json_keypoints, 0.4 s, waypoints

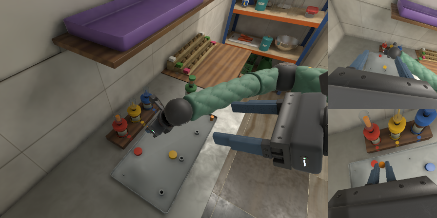R 882 -97 154, 58 1 -81, 0 -100 -1, 17. L 605 7 487, 88 -3 -47, -3 -100 1, 75. Base. Camera 599 232 725, 37 -57 -73, -84 -54 -1
{"right": {"points": [811.9, -98.1, 251.4, 882.0, -78.8, 154.1, 882.0, -116.2, 153.9]}, "left": {"points": [499.7, 11.6, 543.6, 603.7, -40.1, 487.2, 607.0, 55.1, 486.4]}, "base": [0.0, 0.0, 0.000]}

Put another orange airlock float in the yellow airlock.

{"right": {"points": [918.3, -155.3, 293.6, 988.9, -137.1, 196.6, 988.9, -172.2, 196.4]}, "left": {"points": [499.5, 11.7, 543.6, 603.5, -40.1, 487.2, 606.8, 55.2, 486.5]}, "base": [0.0, -0.1, 0.000]}
